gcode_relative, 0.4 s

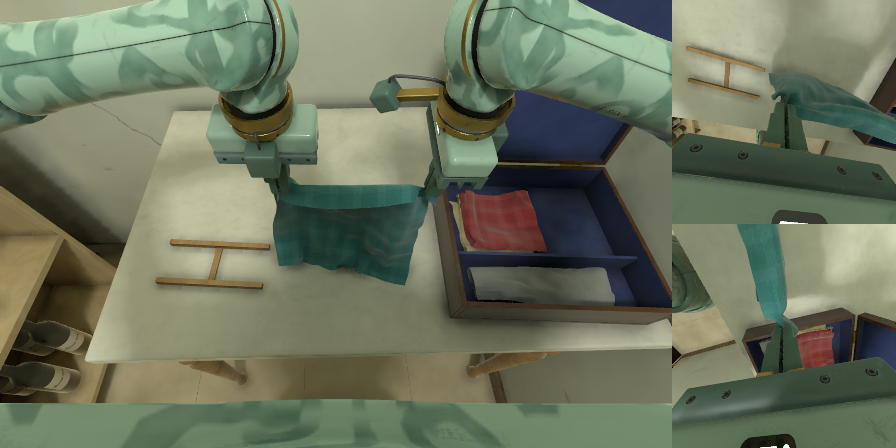R 408 -133 225, 8 0 -100, 100 -1 8, 2. L 411 77 223, 9 0 -100, -1 -100 0, 2. Base. Head 0 58. Camera 132 0 567, 53 0 -85, 0 -100 0

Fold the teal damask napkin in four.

T1 G91 G1 X40.1 Y-0.1 Z-22.8 A-0.1 B-2.7 C0.0 S3.3
T2 G91 G1 X40.5 Y-0.7 Z-22.7 A-0.1 B-2.7 C0.0 S4.1
